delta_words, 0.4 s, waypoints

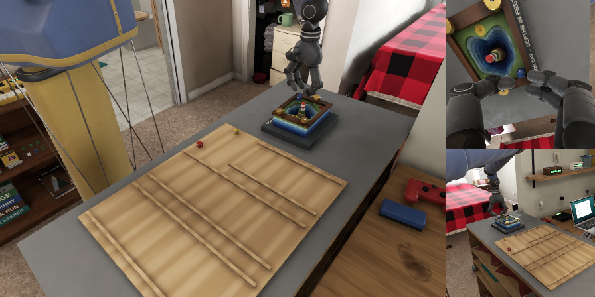R 255 478 896, 0 100 0, -42 0 91, 19, tips 0 -22 158, 15 20 160, -15 20 160. Camera 1438, -2 63 78, 100 4 0

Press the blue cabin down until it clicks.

R left 15 down 5 away 18 close 1t500500500i500500500m500500500
